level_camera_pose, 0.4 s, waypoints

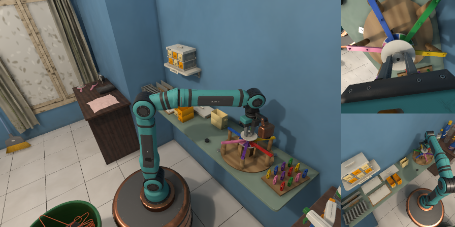R 361 716 819, 0 100 0, 95 0 32, 30. Base. Camera 1718, -6 55 84, 99 11 0
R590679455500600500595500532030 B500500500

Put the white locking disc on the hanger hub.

R590685455500600500595500532000
